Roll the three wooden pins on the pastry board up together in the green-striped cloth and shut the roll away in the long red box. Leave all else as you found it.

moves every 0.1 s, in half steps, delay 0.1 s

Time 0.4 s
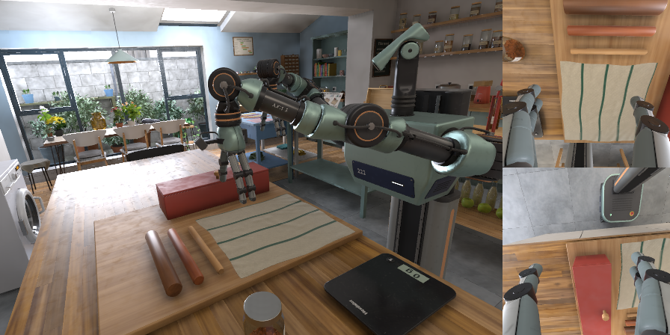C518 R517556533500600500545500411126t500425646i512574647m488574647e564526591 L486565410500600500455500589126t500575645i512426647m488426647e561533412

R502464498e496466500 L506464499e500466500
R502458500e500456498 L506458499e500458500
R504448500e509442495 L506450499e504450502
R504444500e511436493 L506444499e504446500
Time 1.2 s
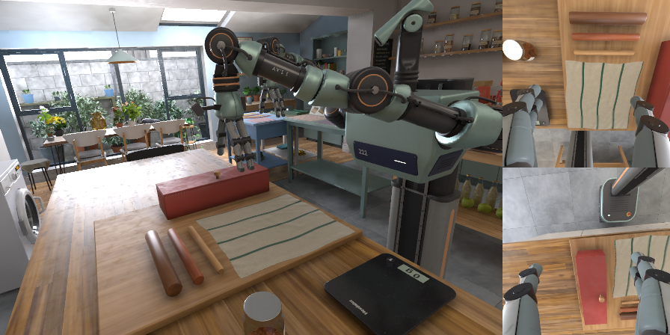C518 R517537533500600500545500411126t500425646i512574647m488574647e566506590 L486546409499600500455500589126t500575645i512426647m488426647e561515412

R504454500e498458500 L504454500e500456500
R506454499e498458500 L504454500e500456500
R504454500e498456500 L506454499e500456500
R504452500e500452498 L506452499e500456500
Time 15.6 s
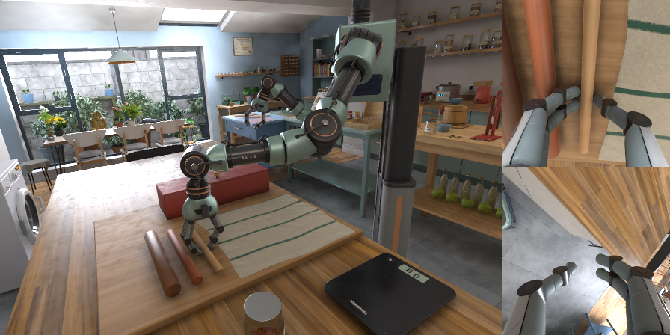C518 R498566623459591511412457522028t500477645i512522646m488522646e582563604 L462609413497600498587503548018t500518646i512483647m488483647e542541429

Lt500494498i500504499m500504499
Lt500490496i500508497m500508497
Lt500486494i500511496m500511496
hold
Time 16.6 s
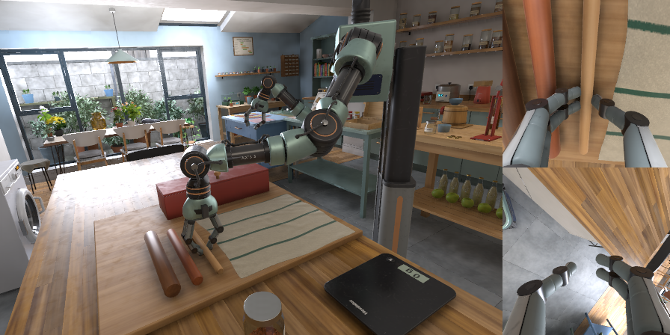C518 R498566623459591511412457522028t500477645i512522646m488522646e582563604 L462609413497600498587503548012t500515645i512485646m488485646e542541429

L541468522
L560470535
L580476545500498500500
L590486552
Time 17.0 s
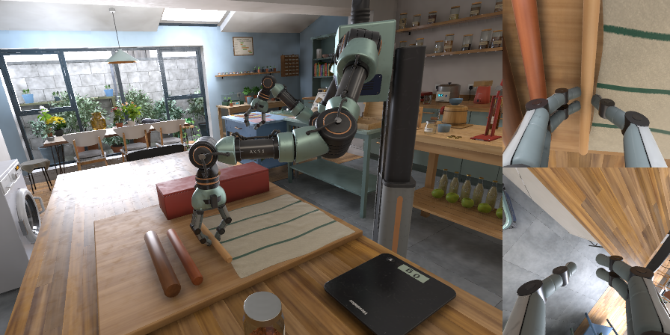C518 R498566623459591511412458522028t500477645i512522646m488522646e582563604 L469603418497600498587504548012t500515645i512485646m488485646e551540421

L593498556
L591508556
L574514546502498500500
L552518532
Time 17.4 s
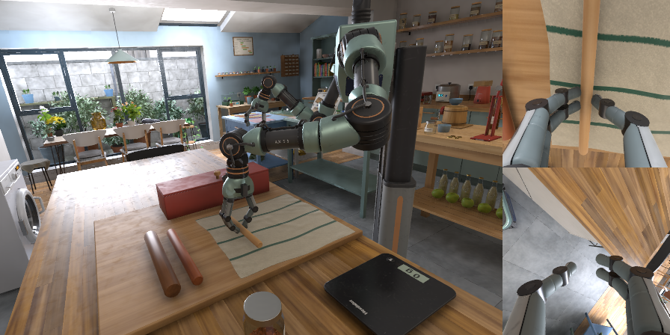C518 R498566623459591511412457522028t500477645i512522646m488522646e582563604 L488603429496600497587504549012t500515645i512485646m488485646e565531409

L532520518
L519520510t500491496i500508497m500508497
L511512505t500497499i500503499m500503499
Lt500501500i500499500m500499500
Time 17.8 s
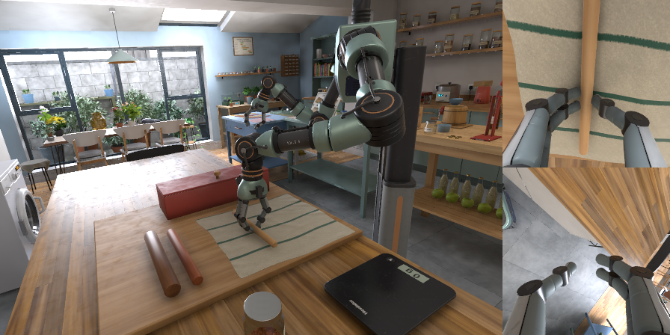C518 R498566623459591511412457522028t500477645i512522646m488522646e582563604 L495608434497600498587504550013t500515645i512485646m488485646e570530407

Lt500502500i500498500m500498500
Lt500503500i500496500m500496500
Lt500503500i500496500m500496500
hold
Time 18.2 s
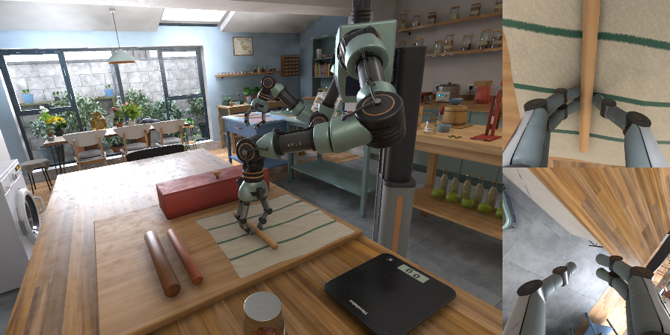C518 R498566623459591511412457522028t500477645i512522646m488522646e582563604 L496608434497600498587504550017t500518645i512483646m488483646e570531408

Lt500502500
Lt500502500i500498500
Lm500499500
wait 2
Lt500501500
L502496502
L502486502
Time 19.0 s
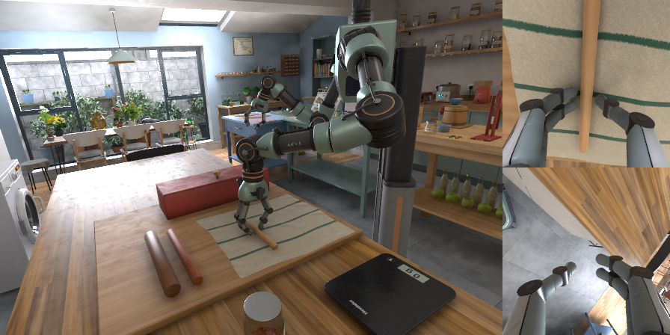C518 R498566623459591511412457522028t500477645i512522646m488522646e582563604 L496608434497600498587504550025t500522645i512479647m488479646e570531408

L502472500
L500458498
L494454497t500505500i500495500m500495500
L479460488498500502500m500494500
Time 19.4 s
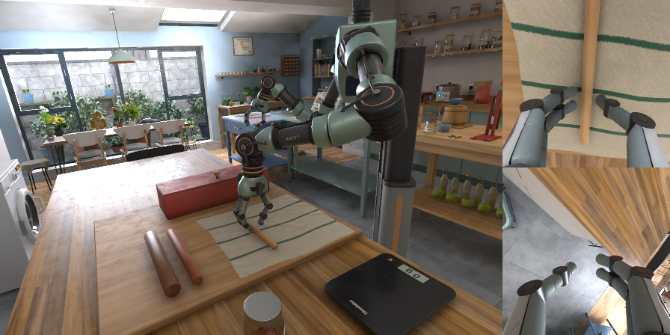C518 R498566623459591511412457522028t500477645i512522646m488522646e582563604 L495603434497600498587504550026t500522645i512479647m488479646e568525405

L461474478496500504500i500495500
L438482467495500509500
L423488458495500511500
L416490455493502511500
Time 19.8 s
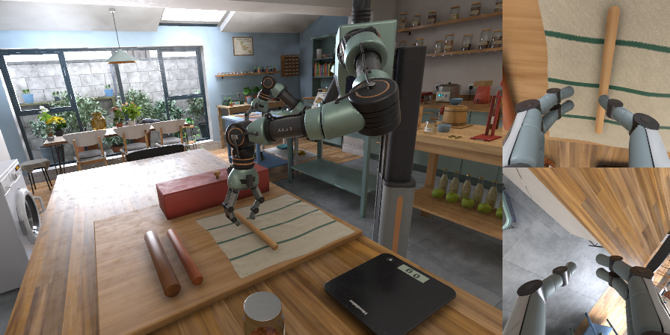C518 R498566623459591511412457522028t500477645i512522646m488522646e582563604 L487597429493600496586508550036t500527645i512474647m488474646e565525405

L414492455493502511500
L416494455491500513500
L416494455491500513500
L421496457491502513500
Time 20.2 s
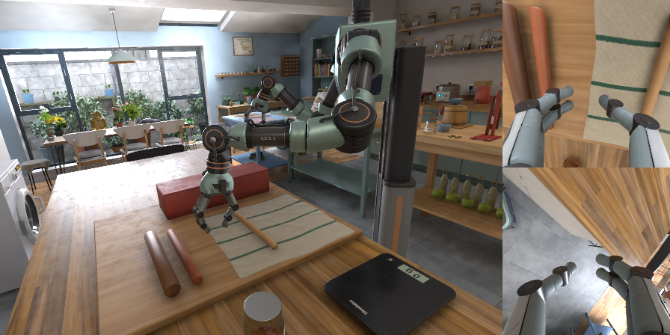C518 R498566623459591511412457522028t500477645i512522646m488522646e582563604 L468596419486599492586516549036t500527645i512473647m488474646e555536415

L429496462493502511500
L449496474495500509500
L470496483497500506500
L487498491496500504500
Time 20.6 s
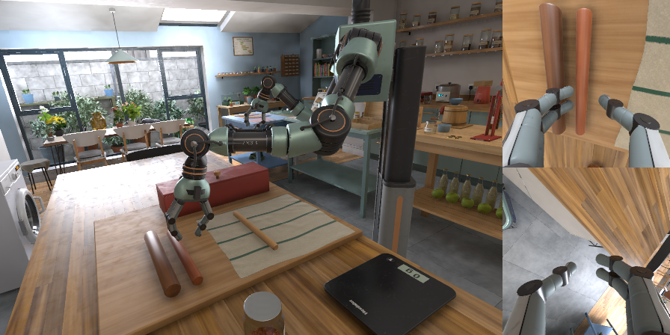C518 R498566623459591511412458522028t500477645i512522646m488522646e582563604 L452596411479597489585524547036t500527645i512473647m488474646e544538424

hold
L504496502
hold
L502498502
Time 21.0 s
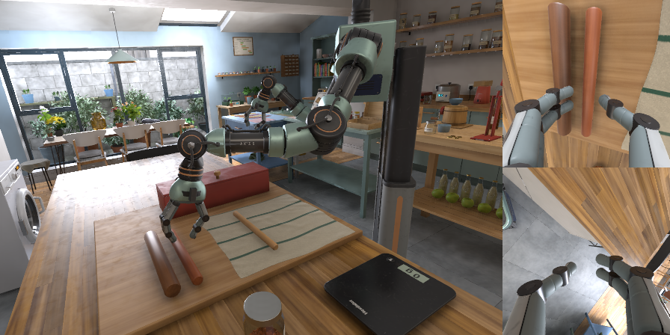C518 R498566623459590511412457522028t500477645i512522646m488522646e582563604 L450596409478597487585526547036t500527645i512473647m488474646e543538425

L500510500502500498500
L498522500504500496500
L494536501505500491500
L492542501505500491500
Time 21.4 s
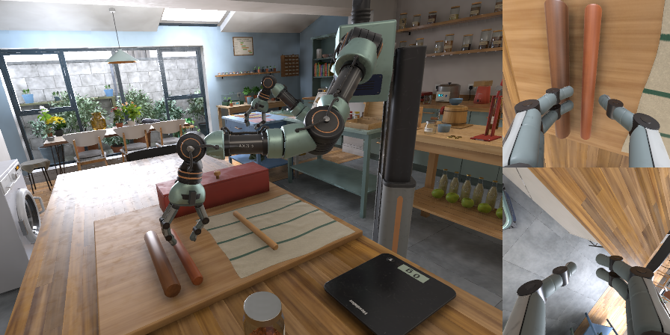C518 R498566623459591511412457522028t500477645i512522646m488522646e582563604 L450599409479597489585524547036t500527645i512473647m488474646e541539427

L494538503503500492500
L498528500503500494500
L500514502
hold
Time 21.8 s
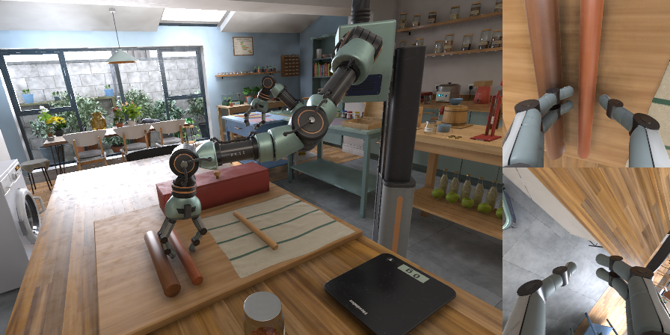C518 R498566623459591511412457522028t500477645i512522646m488522646e582563604 L448607409486599492586516548036t500527645i512473647m488474646e533538434

hold
Lt500496500i500504500m500504500
Li500505500m500505500
Lt500496500
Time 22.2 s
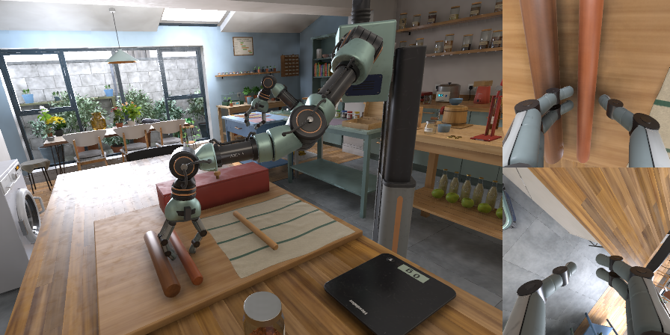C518 R498566623459590511412457522028t500477645i512522646m488522646e582563604 L448608409486599492586516548035t500527645i512474647m488474646e533538434

Lt500496500i500505500m500505500
Lt500496500i500505500m500505500
Lt500496500i500505500
Lt500498499i500502499m500502499
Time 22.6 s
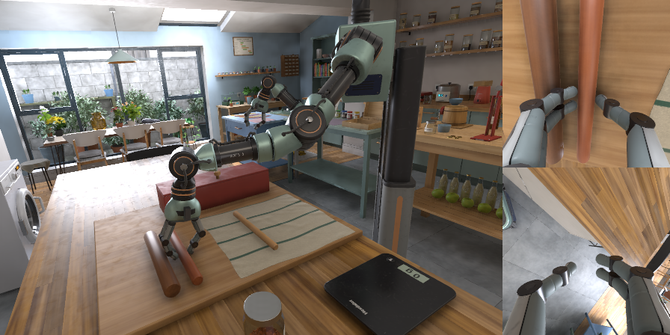C518 R498566623459591511412458522028t500477645i512522646m488522646e582563604 L448608409486599492586516548024t500522645i512480647m488480646e533538434

Lt500493497i500505498m500505498
Lt500488495i500509497m500509497
Lt500487495i500509497m500509497
Li500510497m500509497
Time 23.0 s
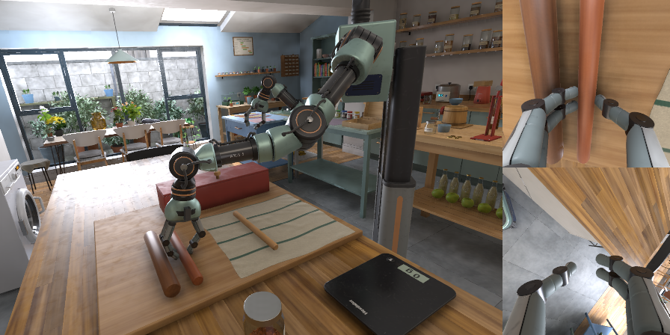C518 R498566623459591511412457522028t500477645i512522646m488522646e582563604 L448608409486599492586516548021t500520644i512481646m488481646e533538434

Lt500488496m500509497
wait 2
L511484505
L521472510
L543466521
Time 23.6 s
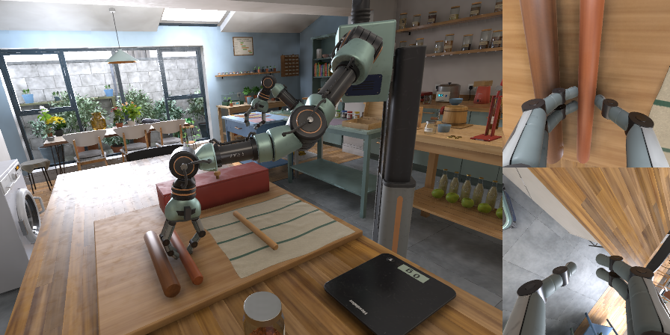C518 R498566623459591511412458522028t500477645i512522646m488522646e582563604 L449607410486599492586516548021t500519644i512482646m488482646e534538434

L566470533
L589478542500498498500
L600486547
L602496549
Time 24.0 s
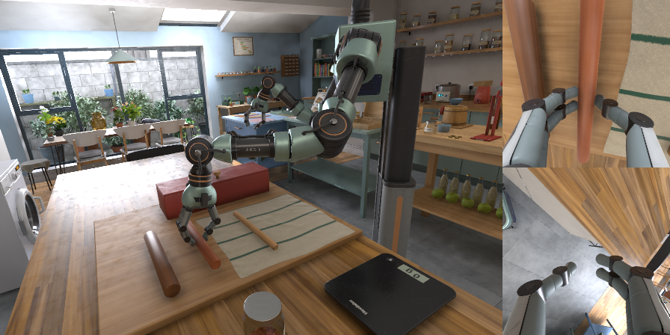C518 R498566623459591511412458522028t500477645i512522646m488522646e582563604 L461602416486599491586516548021t500519644i512482646m488482646e549540423

L598506549
L581514541502498500500
L560518531
L536520520
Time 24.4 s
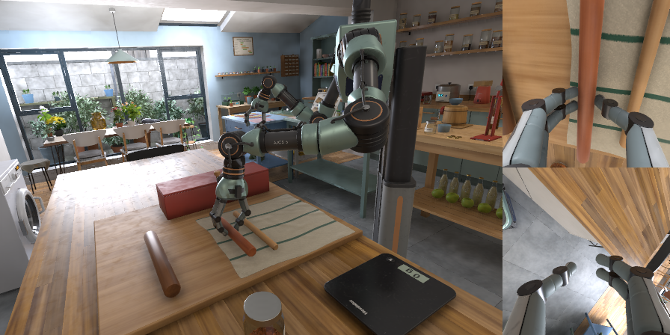C518 R498566623459591511412457522028t500477645i512522646m488522646e582563604 L480603425486599491586516549021t500519644i512482646m488482646e565533410

L519520512t500491497i500507498m500507498
L511512505t500497499i500503499m500502499
Lt500501500i500499500m500499500
Lt500502500i500498500m500498500
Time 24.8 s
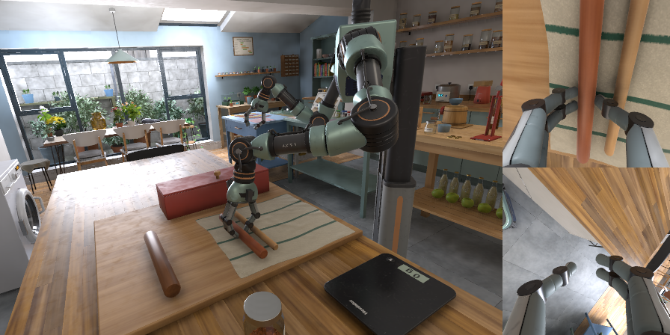C518 R498566623459591511412458522028t500477645i512522646m488522646e582563604 L485607428486599492586516549021t500520645i512481646m488481646e568534410

Lt500503500i500497500m500497500
Lt500503500i500497500m500497500
L502498502i500496500m500497500
Lt500502500m500497500
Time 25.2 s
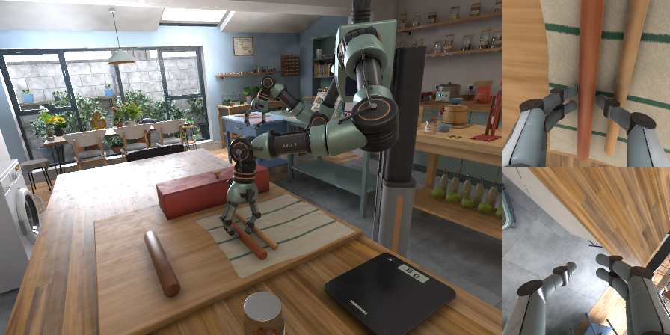C518 R498566623459590511412457522028t500477645i512522646m488522646e582563604 L485607428486599492586516549027t500523645i512479646m488479646e568533410

Lt500502500
hold
Li500499500
hold
Lm500499500
L502494500
L502484500
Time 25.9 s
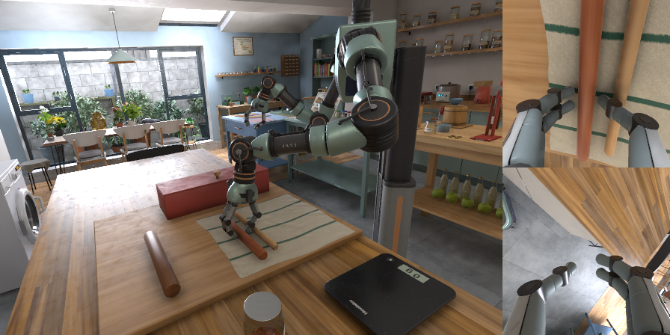C518 R498566623459591511412457522028t500477645i512522646m488522646e582563604 L485607428486599492586516549033t500526645i512475646m488476646e568534410

L502472502
L500460500
L493452495t500505500i500495500m500495500
L476460487498500502500t500507500i500493500m500494500
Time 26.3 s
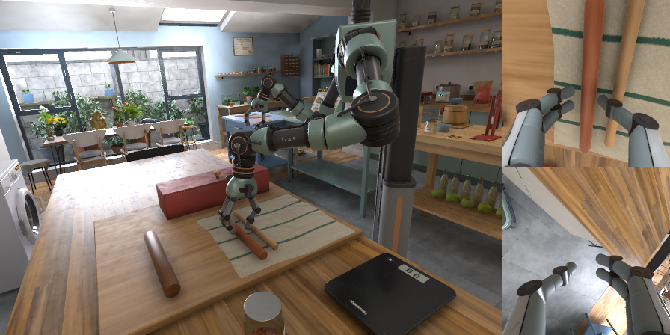C518 R498566623459591511412457522028t500477645i512522646m488522646e582563604 L485602428486599492586516549033t500526645i512475646m488475646e567528407

L455472475497500506500
L435482461495500511500
L422486452493502513500
L414490449491502513500
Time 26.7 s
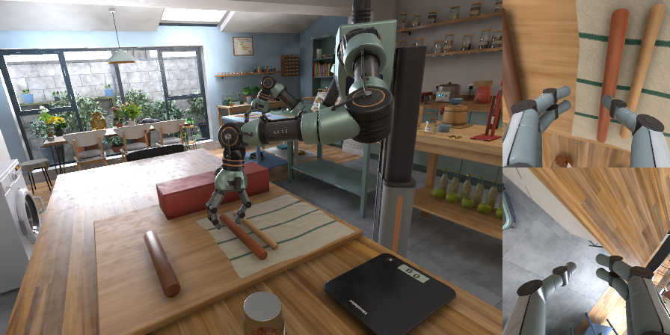C518 R498566623459591511412457522028t500477645i512522646m488522646e582563604 L476596422482598490585520549046t500532645i512469647m488469646e563528408

L414492451491500513500
L416494451491500513500
L416494449492502515500
L420496453492502515500
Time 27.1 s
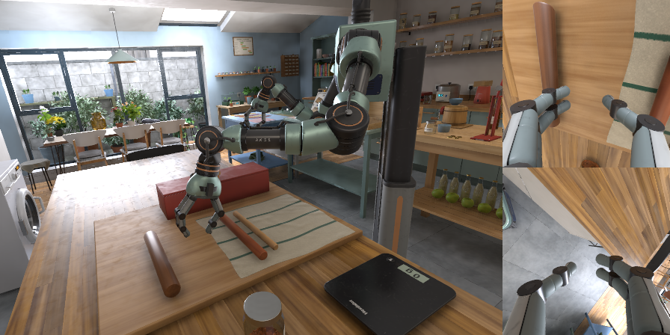C518 R498566623459590511412457522028t500477645i512522646m488522646e582563604 L459595413475596486583529547046t500532645i512468647m488469646e552537418

L431496460491500513500
L448496470493500509500
L467496480495500507500
L487498491
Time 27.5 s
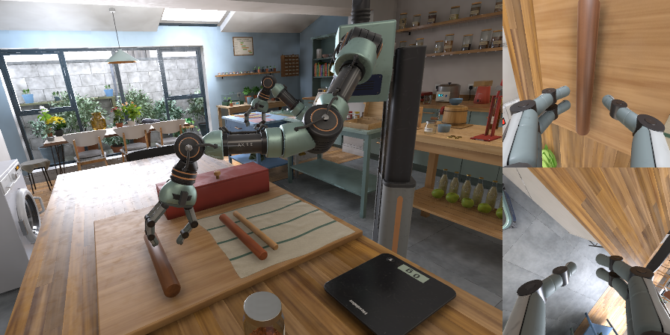C518 R498566623459591511412457522028t500477645i512522646m488522646e582563604 L441595402466592481581538545046t500532645i512468647m488469646e540537427

hold
hold
hold
L500508500502500498500
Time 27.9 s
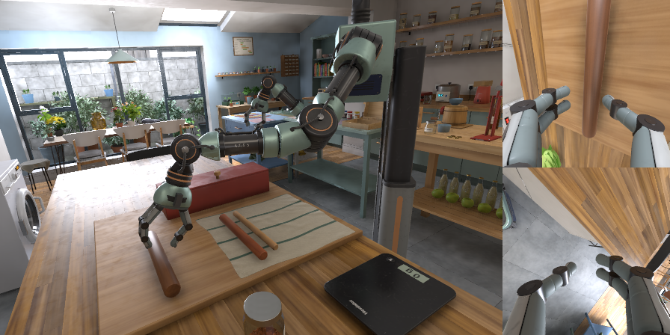C518 R498566623459590511412457522028t500477645i512522646m488522646e582563604 L439595401465592480580540544046t500532645i512468647m488469646e538537428

L498522498504500496500
L496536498503500494500
L496542496503500494500
L496536498503500494500
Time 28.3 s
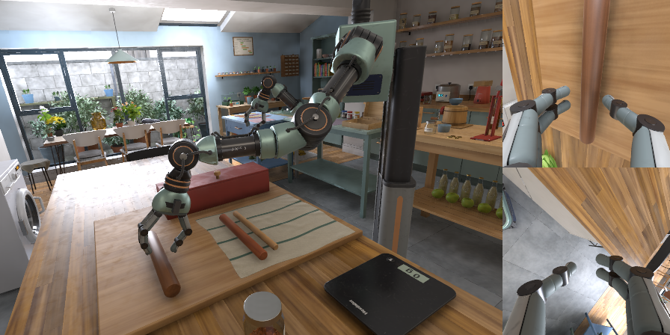C518 R498566623459591511412457522028t500477645i512522646m488522646e582563604 L438600400468593482581537545046t500532645i512468647m488469646e534537431

L498528500504500496500
L502514502
hold
Lt500500501
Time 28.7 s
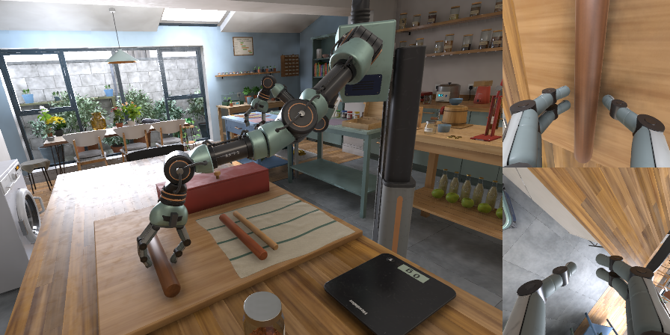C518 R498566623459591511412457522028t500477645i512522646m488522646e582563604 L437607400471594485583533546046t500532645i512468647m488469646e528534436

Lt500497501i500504500m500504500
Lt500491500i500505500
Lt500495500m500504500
Lt500495500i500505500m500504500
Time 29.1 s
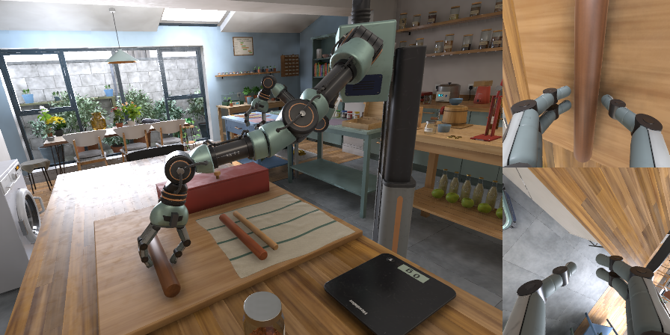C518 R498566623459591511412457522028t500477645i512522646m488522646e583563604 L438607400471594484582533546041t500529646i512471647m488471646e528534436

Lt500497500i500505500m500504500
Li500505500m500504500
Li500501500m500501500
Lt500492498i500505499m500504499
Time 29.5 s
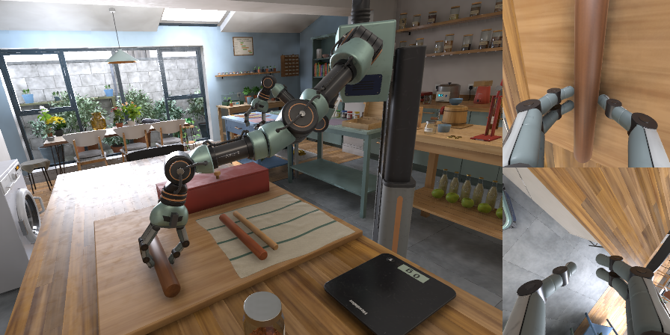C518 R498566623459591511412457522028t500477645i512522646m488522646e582563604 L438607400471594484582533546033t500525646i512475647m488475646e528534436

Lt500487496i500508498m500508498
Lt500486495i500510497m500510497
Lt500486495i500512496m500512497
hold
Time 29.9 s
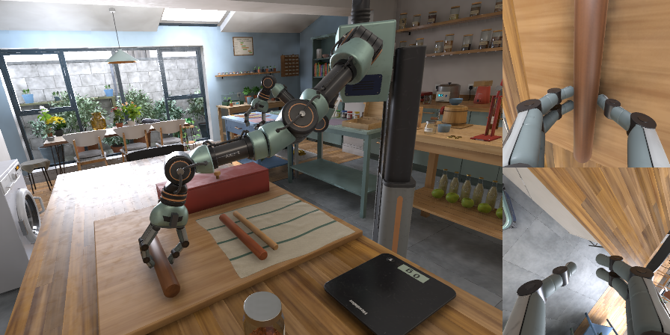C518 R498566623459591511412457522028t500477645i512522646m488522646e582563604 L438607400471594484582533546031t500523645i512475647m488475646e528534436

hold
Lm500511497
hold
L502494504
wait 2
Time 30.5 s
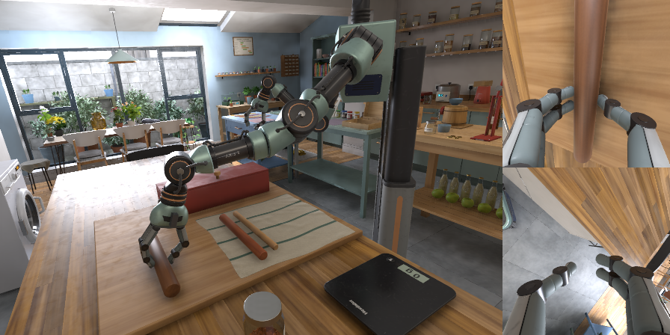C518 R498566623459591511412457522028t500477645i512522646m488522646e582563604 L437607400471594484582533546030t500523645i512476646m488476646e528534436

L504494502
hold
L504492502
L506480503
L511466505
L521452510
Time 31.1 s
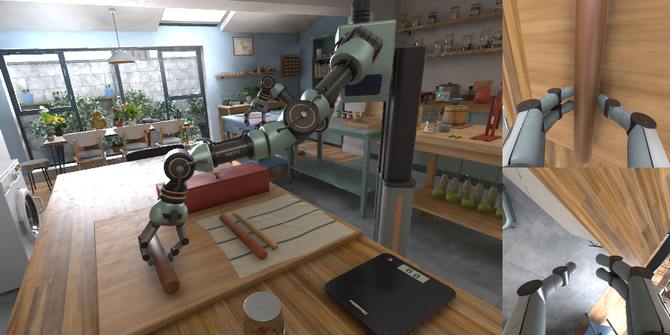C518 R498566623459591511412458522028t500477645i512522646m488522646e583563604 L438604400471594484582533546030t500523645i512476646m488476646e529534435

L532446516
L554456528
L571470540500500498500
L586480549
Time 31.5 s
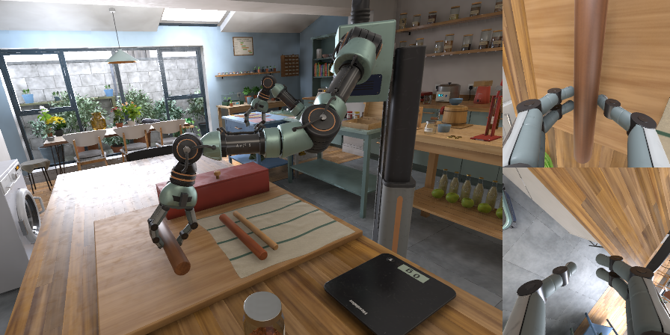C518 R498566623459591511412458522028t500477645i512522646m488522646e583563604 L444596403471594484582533546030t500523645i512476646m488476646e540537427

L592484552
L599488557
L601492559
L599496557502498498500
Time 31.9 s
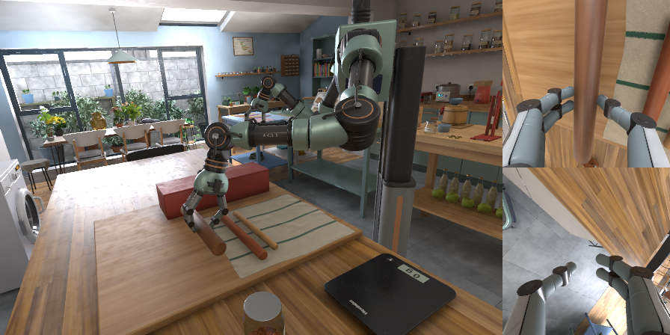C518 R498566623459591511412458522028t500477645i512522646m488522646e582563604 L465593416471594483583533546030t500523645i512476646m488476646e558533412

L597498557499496494500
L599502559495496493500
L597504557491496493500
L597508557491496493500
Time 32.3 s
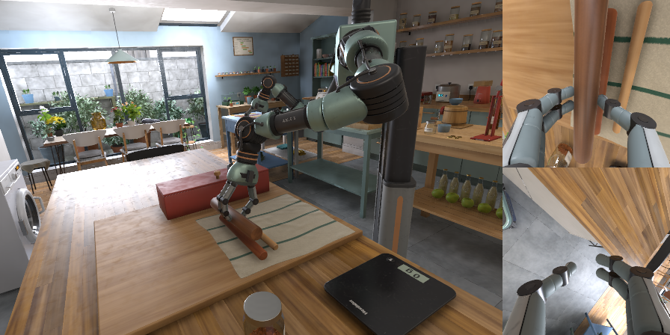C518 R498566623459591511412457522028t500477645i512522646m488522646e582563604 L486594428475595480583531546030t500523645i512476646m488476646e566516402

L595510554492496497500
L577514542
L556520530502500502500
L534526518508502503500
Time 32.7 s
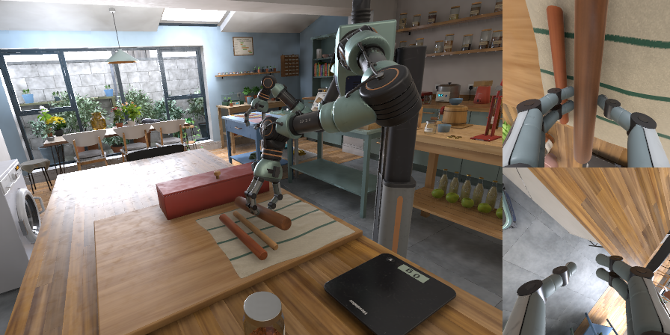C518 R498566623459591511412457522028t500477645i512522646m488522646e582563604 L503597439477594475582532547030t500523645i512476646m488476646e571518401

L521530510513504505500
L510530503513504505500
L506528501508502503500t500488497i500510498m500509498
L504516502504502502500t500495499i500504499m500504499
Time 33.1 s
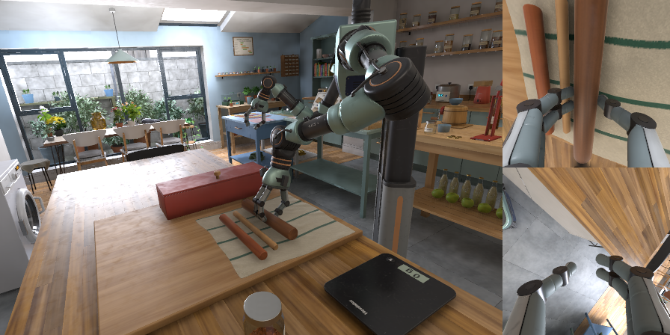C518 R498566623459591511412458522028t500477645i512522646m488522646e582563604 L507604440474595483583531547030t500523645i512476646m488476646e573514400

L504504504t500501500i500499500m500499500
Lt500502500i500498500m500498500
Lt500503500i500497500m500497500
Lt500504500i500496500m500496500
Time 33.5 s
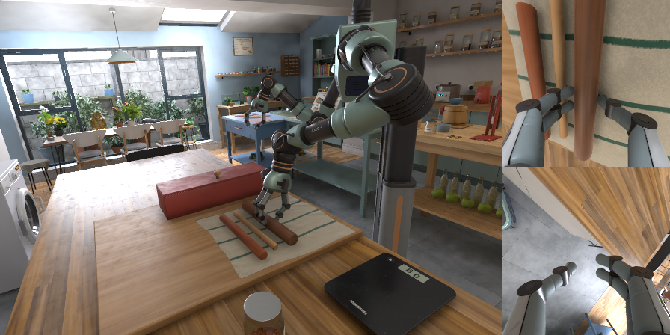C518 R498566623459590511412457522028t500477645i512522646m488522646e582563604 L507606441473595484583531547033t500525646i512475647m488475646e576518401

Lt500504500
Lt500504500
hold
Li500499500m500499500
hold
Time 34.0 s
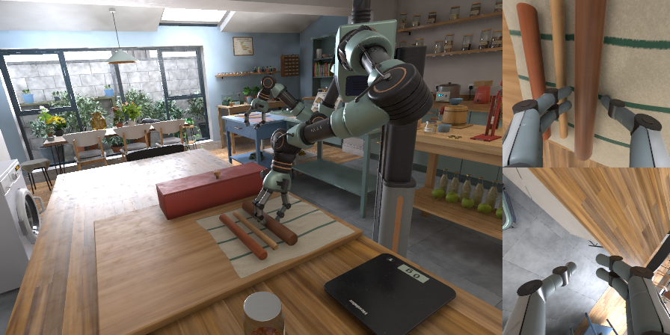C518 R498566623459591511412457522028t500477645i512522646m488522646e582563604 L507606441473595484583531547043t500531646i512471647m488471646e576517400

hold
hold
hold
L502500500
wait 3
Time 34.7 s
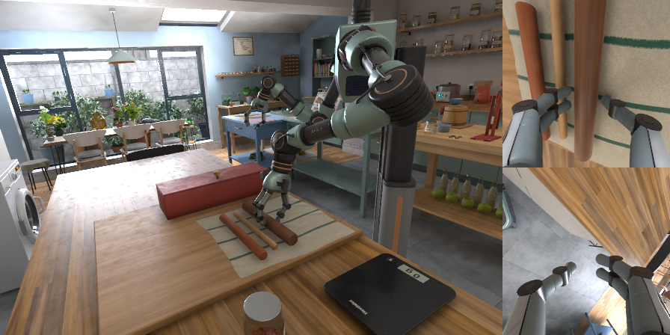C518 R498566623459591511412457522028t500477645i512522646m488522646e582563604 L507606441473595484583531547043t500531646i512470647m488470646e576518401

R500500498498504500500 L500488500496498498500
R495500494498510498500 L500478502491496495500
R489502489496520496500 L502460504487494493500
R484504486491530495500 L501444506487494493500
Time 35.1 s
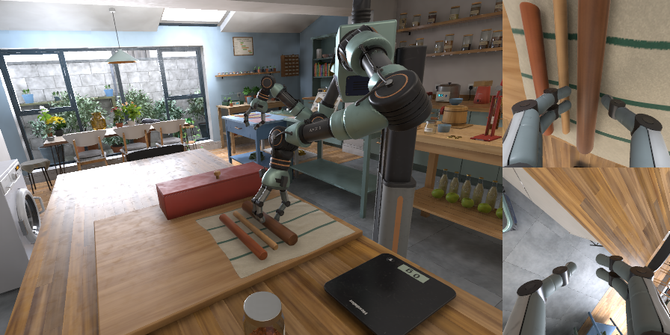C518 R497566622460591512413459527028t500477645i512522646m488522646e581563602 L507603441476595480583531547043t500531646i512470647m488470646e577521402

R480504480489534495500 L490430519495494494500
R478506480489536495500 L480424538506492497500
R480506480489536495500 L472426557516490502500
R482504482489536495500 L466432572523488503500
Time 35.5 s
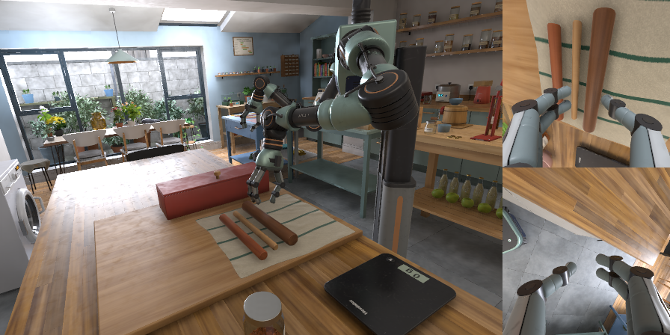C518 R492568618467593514422465552028t500477645i512522646m488522646e574561594 L504589446480596478581529551043t500531646i512470647m488470646e571520402

R484504484491530495500 L466448570521486504500
R487504487493526495500 L469464566516486502500
R485502488494526497500t500501500 L471472564514488502500t500495500i500505500m500505500
R482504484491532495500t500504498i500497499m500497499 L466478574515486504500
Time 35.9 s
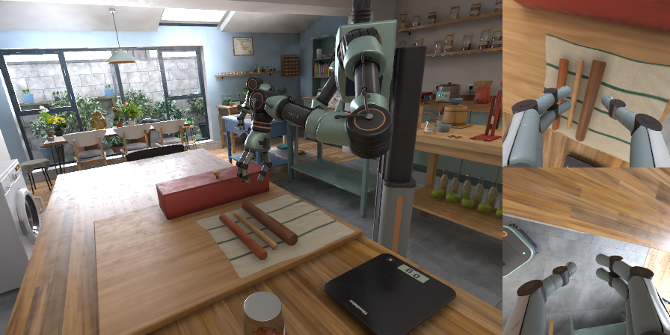C518 R488569615474595515434471570028t500477645i512522646m488522646e568557589 L496579461479597490575522563043t500531646i512470647m488470646e567539414

R478506482489536493500t500501500i500499500m500499500 L459486583517484506500t500495500i500505500
R478506482489538493500 L456492592517482510500t500495500i500505500m500505500
R478506482491538495500 L456492594516482514500t500499500i500501500m500500501
R480504480491536495500 L458494591510482515500t500495498i500503499m500503499
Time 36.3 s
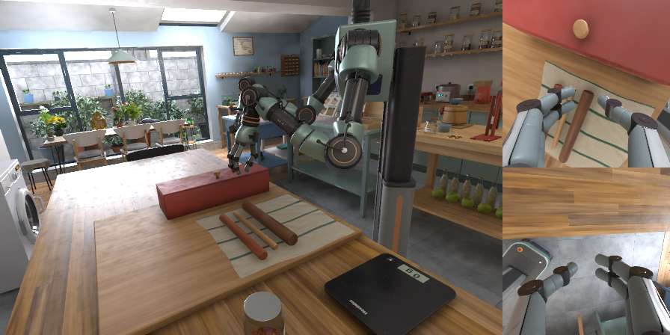C518 R483571611483598514454480587025t500479645i512521646m488521646e562553586 L486576479475597500565517574031t500525646i512476647m488476646e561560442

R484504482491532495500 L461494585501482512500t500498500i500502500m500502500
R484504484494532497500 L463494583496482504500t500496499i500503499m500504499
R482504484494534497500 L458494589500478496500t500492498i500506499m500506499
R480504482491534495500 L452496594505476489500t500500501i500501500m500501500
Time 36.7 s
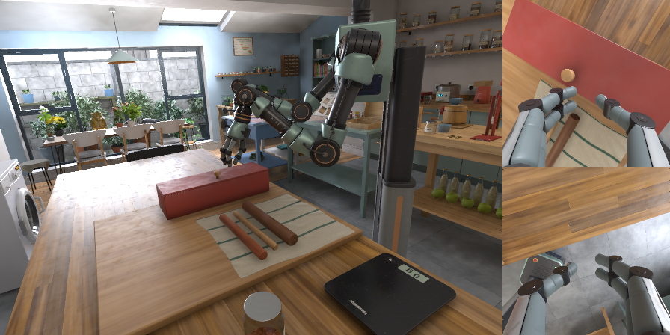C518 R479572606490599512477486596026t500478645i512521646m488521646e557548585 L477576497470595498554519582026t500521645i512479646m488479646e558566479

R480506480489534495500 L449496598513476487500t500502501
R480506480489534495500 L450496594514478484500i500498501m500498501
R482504482492532497500 L452496592510478481500
R484502482492530497500 L454496590503478477500
